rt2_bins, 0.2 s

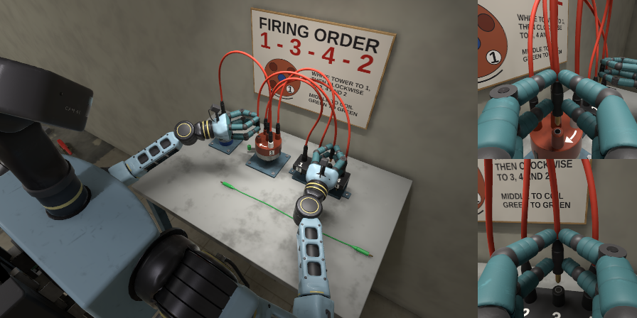R 633 -236 158, 99 13 4, 13 -99 -1, 1, tips 18 -8 131, 19 9 131, -19 12 130, -19 -11 130. L 604 12 192, 64 -76 6, -76 -65 -2, 1, tips 18 8 131, 19 -9 132, -19 -11 131, -19 12 130. Base. Camera -8 -402 799, 54 44 -72, 57 -82 -7

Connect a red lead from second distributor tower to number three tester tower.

0 128 127 125 128 128 128 255 128 128 128 128 128 128 128 128 128 128 128 128 128 128 125 128 128 128 255 128 128 128 128 128 128 128 128 128 128 128 128 128 128 128
